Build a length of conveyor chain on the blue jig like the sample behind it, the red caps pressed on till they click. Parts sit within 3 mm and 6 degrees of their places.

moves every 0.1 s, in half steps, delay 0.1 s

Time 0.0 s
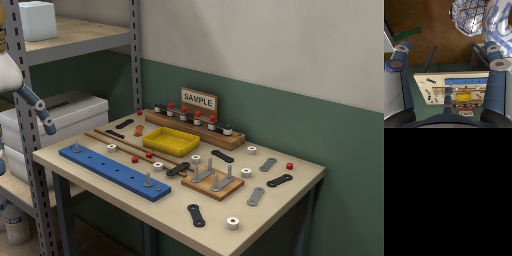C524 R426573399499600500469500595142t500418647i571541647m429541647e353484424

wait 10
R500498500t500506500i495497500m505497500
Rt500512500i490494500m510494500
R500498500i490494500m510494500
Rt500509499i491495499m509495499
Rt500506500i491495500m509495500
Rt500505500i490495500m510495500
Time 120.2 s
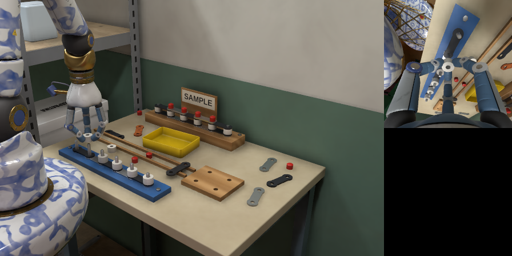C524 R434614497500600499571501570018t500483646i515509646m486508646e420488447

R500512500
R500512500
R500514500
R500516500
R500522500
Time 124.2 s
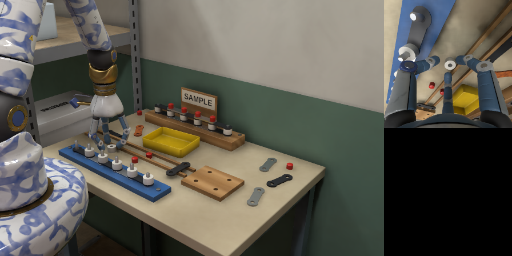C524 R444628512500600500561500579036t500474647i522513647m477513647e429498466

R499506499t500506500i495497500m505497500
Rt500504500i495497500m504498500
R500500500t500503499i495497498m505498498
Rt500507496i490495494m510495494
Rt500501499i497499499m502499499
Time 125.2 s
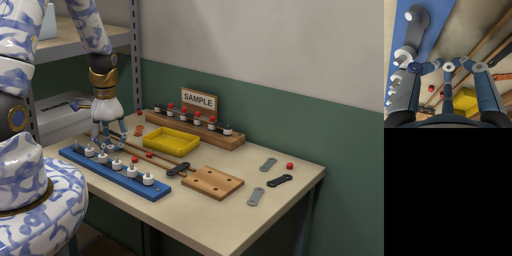C524 R444629512500600500561500579019t500483646i516509646m484508646e430499468

Rt500508496i488494494m513494493
hold
R500498500t500509496i487494494m513493493
R499486499501498501500
R496468498
R479450492500492500500
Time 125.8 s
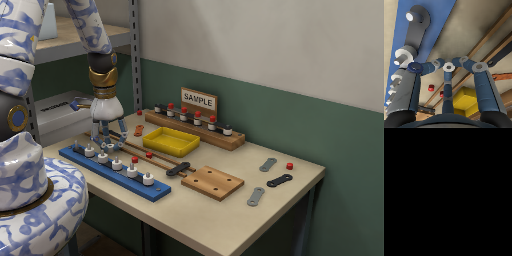C524 R444628512500600500561500579019t500484646i516508646m485509646e430498467

R458442487499486499500
R439442480499482499500
R430450477499482499500
R434466479500486500500
R443482482499490501500
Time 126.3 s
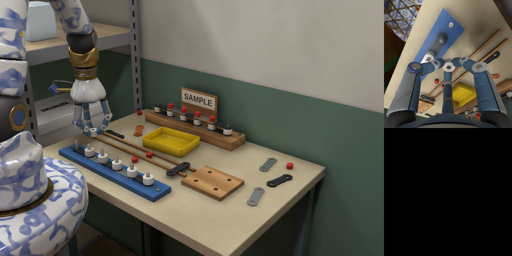C524 R432614508501600500551499586019t500484646i516508646m485509646e421490454

R461502487
R479514495
R493516498
R499510499
R500504500
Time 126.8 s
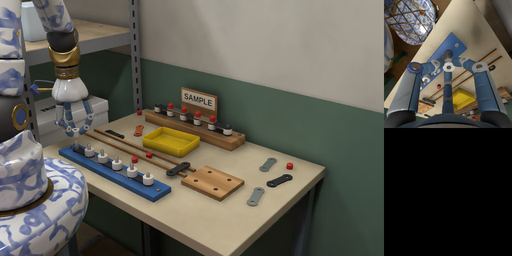C524 R423614505501600500547500588019t500484646i516508646m485509646e419489452

R500502500
hold
hold
hold
R500504500
R500510500
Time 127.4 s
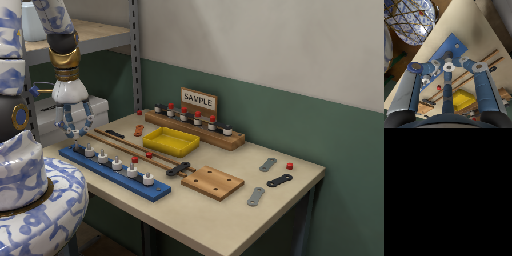C524 R423615505500600500547500588019t500484646i516508646m485509646e419490453

R503514500503498500500
R501514501
R500520500
R500526500
R500526500
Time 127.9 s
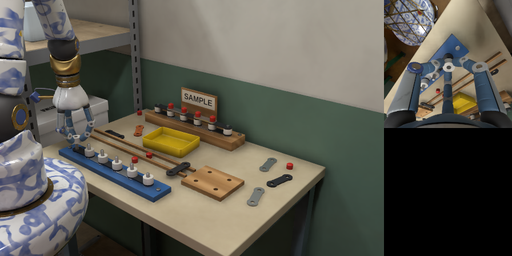C524 R423620505500600501546499589019t500484646i516508646m485508646e419491456

R500522500t500506497i490496495m510495495
R500516500t500502499i497499499m504498499
Rt500499500i501500500m499500500
Rt500499500i501501500m499501500
Rt500498500i501501500m498501500
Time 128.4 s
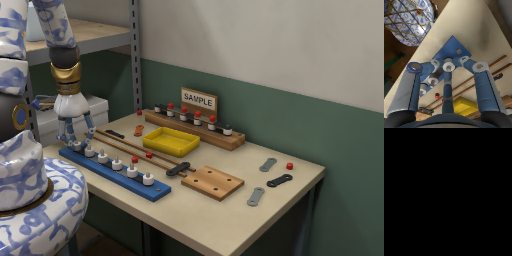C524 R423624505501600501546499589021t500482646i517509646m483509647e420493460

Rt500498500i502501500m498501500
Rt500495500i504503500m496503500
Rt500495500
hold
R500498500t500497500
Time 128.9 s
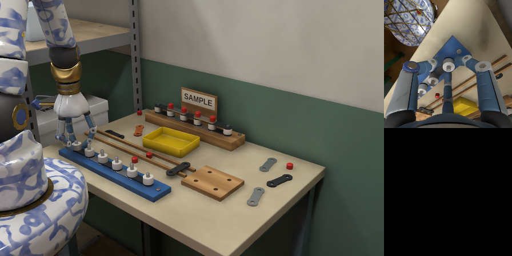C524 R423624505501600501546499589031t500477646i521512646m480512646e420493460

R500482500
R501464501t500498500i501501500m498501500
R503450506
R503444519
R509456551
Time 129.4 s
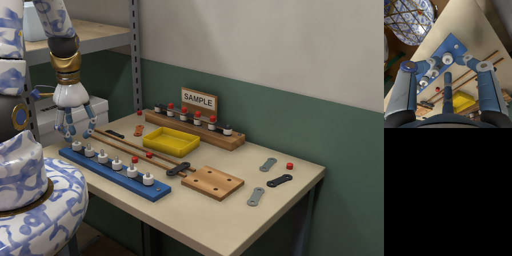C524 R423616506500600501546499589036t500474646i522513646m478513647e419490454

R515476581
R519494591
R517502584500502500500
R513504567497510506500
R510504556495520513500
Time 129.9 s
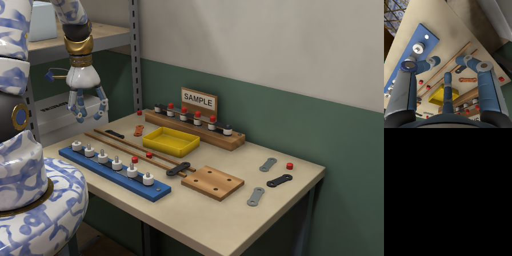C524 R427611527500600500548500588036t500474646i523513646m477513647e422494463

R509504546494524514500
R511506542491526514500
R509508543489526515500
R509510543489526515500
R510512540488526514500
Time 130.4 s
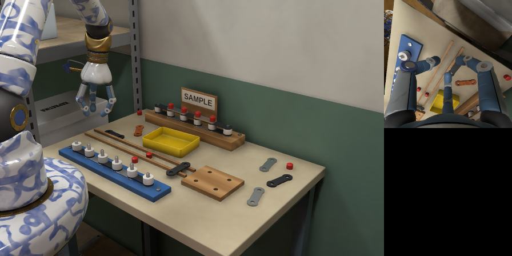C524 R430613539486599492566515574036t500474646i523513646m477513647e428504476

R510516537490524512500
R507522531492516510500
R506526524496510504500
R504520513
R501512504
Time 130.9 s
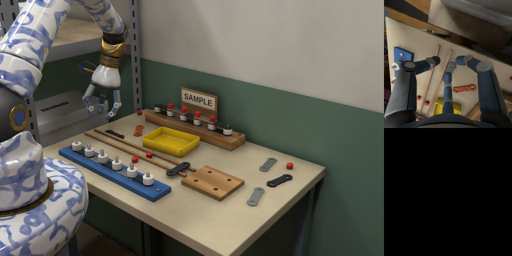C524 R431619548477596488575526561036t500474646i523513646m477513647e433515486

R500504500501500501500
hold
hold
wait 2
R501514499
R501530499
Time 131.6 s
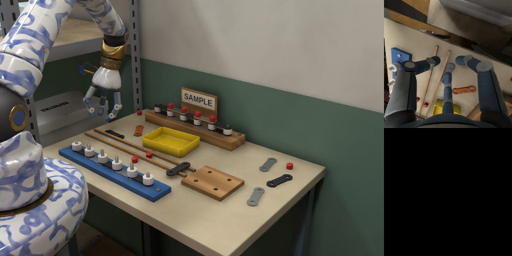C524 R431620548476596488575526561036t500474646i523513646m477513647e433516487

R500536500
R500536500
R500526500
R501516501
R501506507
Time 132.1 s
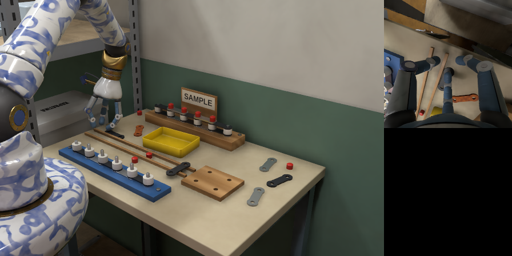C524 R432628548476596488575526561036t500474646i523513646m477513647e434520490

R505502514
R507500523
R510500529
R509500530
R507500526
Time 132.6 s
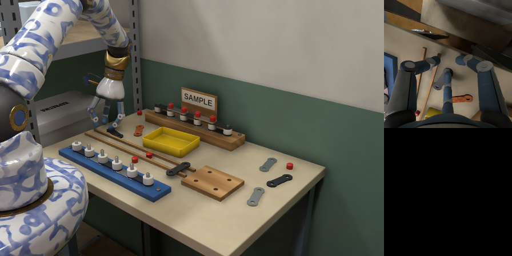C524 R433629552476596488575526561036t500474646i523513646m477513646e435524492

R505498520
R504498513501500499500
R501492507503500494500
R500484503505500493500
R497482500506500489500
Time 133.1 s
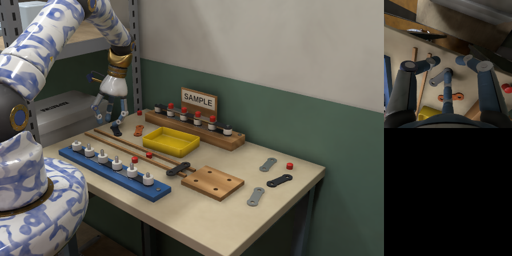C524 R435629557478597489575524561036t500474646i523513646m477513646e434527494

R499484496506498486500
R500484497508498485500
R502484496508500485500
R503486494508500485500
R504486496506498486500
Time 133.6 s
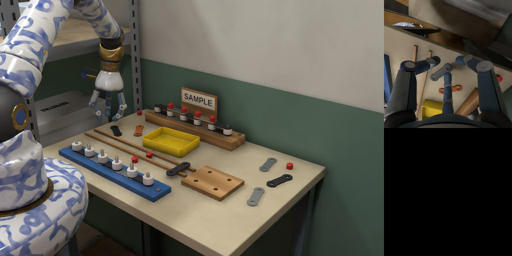C524 R435624557490599495577511563036t500474646i523513646m477513646e429519491

R507486493508498488500
R512486489506500489500
R528484480
R541486474
R542492475
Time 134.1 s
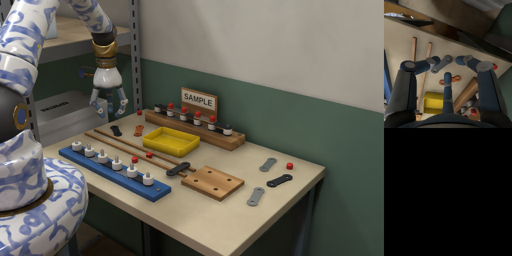C524 R439620554500600500577500564036t500474646i523513646m477513646e425513486

R531498480
R516504488
R506506495
hold
hold
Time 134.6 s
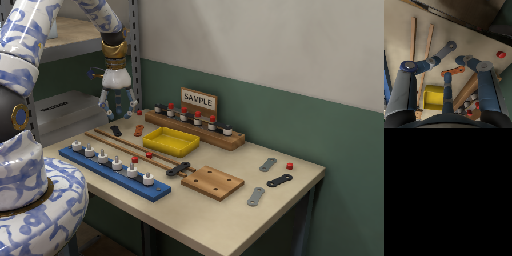C524 R445620550500600500577500564036t500474646i523513646m477513646e429511484

R500500500
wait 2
R497510497500514500500
R495520494500528500500
R493528493500538500500
R495532494500542500500
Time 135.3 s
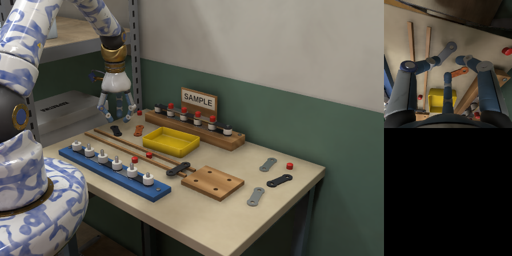C524 R445623549500600500585500553036t500474646i523513646m477513646e428512485

R497532497500528500500
R499530499500510500500
R500522500
R500514500t500501500i498499500m502499500
R500506500500500500500t500504500i496498500m504498500
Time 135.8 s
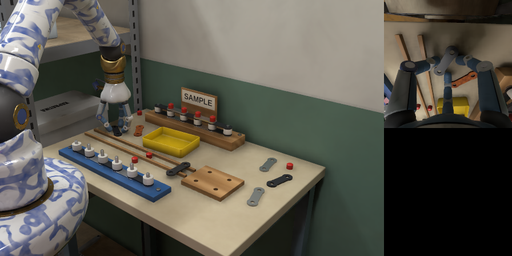C524 R444631548500600500593500537036t500474646i523513646m477513646e426515488

hold
Rt500504500i496498500m504498500
Rt500504500i496498500m504498500
Ri496498500
Rt500499500i496498500m503498500
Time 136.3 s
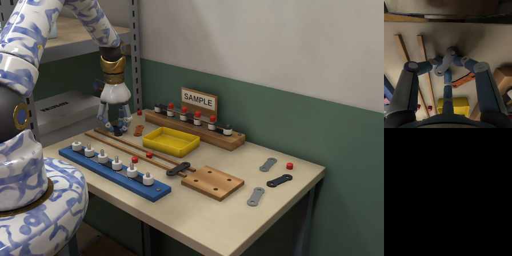C524 R444631548500600500593500537026t500479646i518511646m482510646e426515488

Ri496497500m503498500
Ri496497500m504498500
Ri496497500
Rt500499500i496497500m504498500
Ri496497500
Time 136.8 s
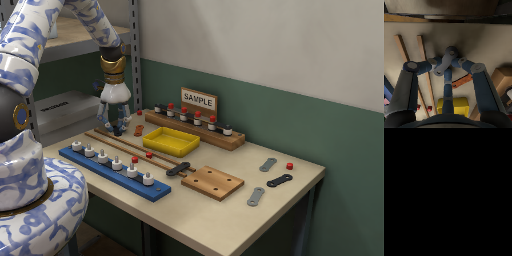C524 R444631548500600500593500537021t500477646i513508647m486508646e426515488

Ri496497500m504498500
Ri496497500m504498500
Ri496497500m504498500
Ri496497500m504497500
Ri495497500m504497500
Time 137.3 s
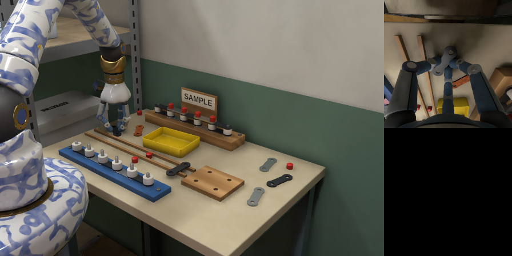C524 R444631548500600500593500537015t500476646i509506647m491506647e426515488

Ri495496500m504497500
Rm504497500
Rt500507498i491494494m508495495
Rt500515494i483490487m517491488
Rt500520492i476486481m524487482
Rt500518492i477486482
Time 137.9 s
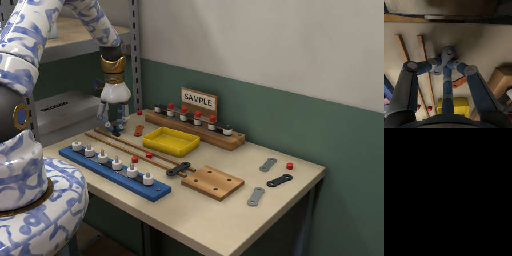C524 R444630548500600500593500537007t500479646i505504647m494503646e426515488

Rm522487483
Ri478486482
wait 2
R501488499
R500468497500496500500
R498440491500488500500
R494424478500480500500
R485432451500474500500
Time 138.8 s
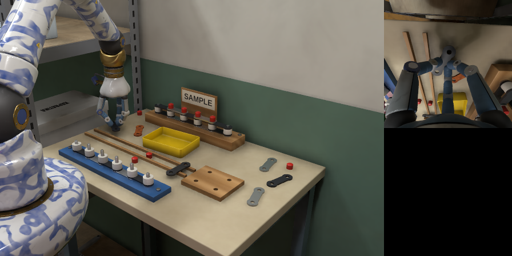C524 R444624548500600500591500541006t500479646i505503647m494503646e426511485

R477448424500470500500
R472464407500466500500
R469476401499466501500
R468486399497466500500
R469490401497468500500
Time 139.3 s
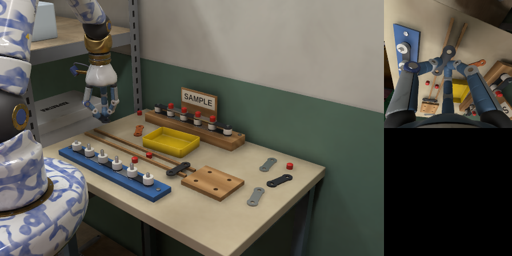C524 R438611528499600501577500564006t500479646i505503647m494503646e423496466

R470496408499474501500
R475504420499480501500
R484516444499488501500
R491522470
R495520488
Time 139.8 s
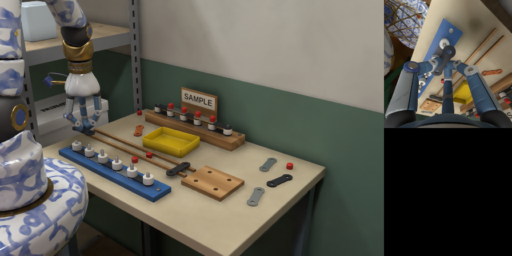C524 R430611506499600501561500579006t500479646i505503647m494503646e420489450

R497512497
hold
hold
hold
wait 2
R501504499499502501500
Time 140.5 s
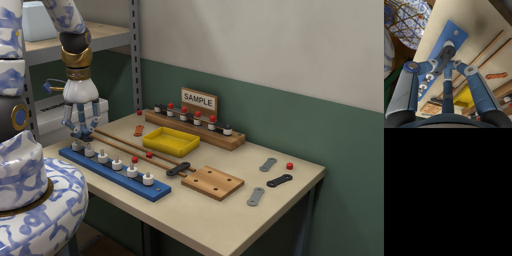C524 R430614504498600500561501579006t500479646i505503647m494503646e420489451

R501508499
R503510500500504503500
R500510500498504504500
R500514500
R500516500
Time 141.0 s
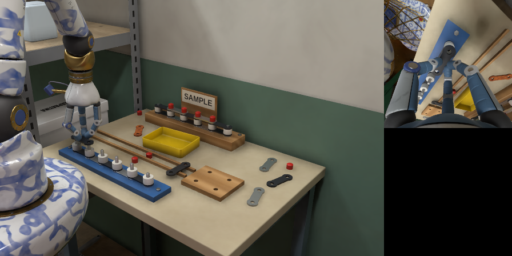C524 R430616504496600499563503578006t500479646i505503647m494503646e421490454

R500516500
R500514500t500517492i478487483m521488483
R500510500t500513495i486492489m513492489
R500506500t500504498i503501497m498501497
Rt500498500i515508500m486508500
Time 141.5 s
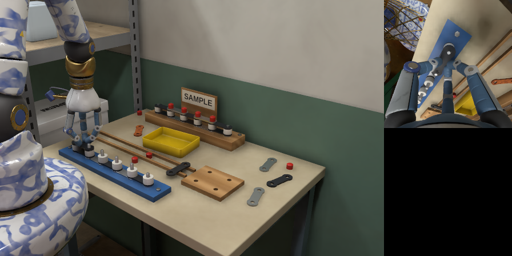C524 R430620504496600499563503578006t500479646i505503646m494503646e422492457

Rt500497500i516509501m486509501
Rt500496501
Rt500498501m494504501
hold
hold
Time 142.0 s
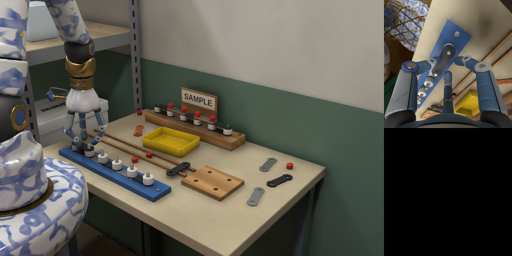C524 R430620504496600499563503578031t500476646i521512647m480512646e422492457

R501480499t500495500i503502500m496502500
R506462497i503502500
R526456493500492500500t500496500
R554460488501480499500t500499500
R583474481501464499500
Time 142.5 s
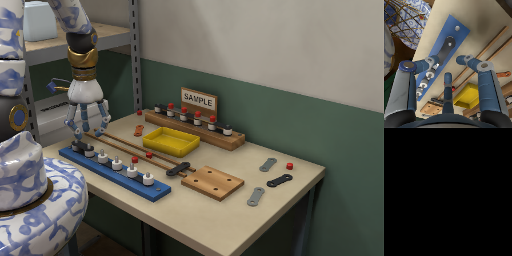C524 R434613503496600499559503581040t500471647i524514647m476514646e422489452

R602490478501452499500
R609502477500448497500
R610504475502446496500
R612504474502446496500
R610506475502446496500
